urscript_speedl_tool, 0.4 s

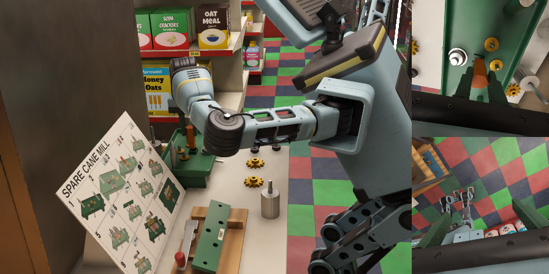R 358 442 1782, 0 100 0, 42 0 91, 110. L -92 616 1319, 0 100 0, -99 0 17, 26. Base. Camera 741, -3 44 90, 100 7 0

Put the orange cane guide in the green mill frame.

speedl(in_tool([0.000, 0.000, 0.000, 0.00, 0.00, 0.00]), a=5) # right
rq_move(0) # right
speedl(in_tool([-0.003, -0.006, 0.023, -0.04, 0.02, 0.00]), a=5) # left
rq_move(254) # left
set_base([0.000, 0.000, 0.000])
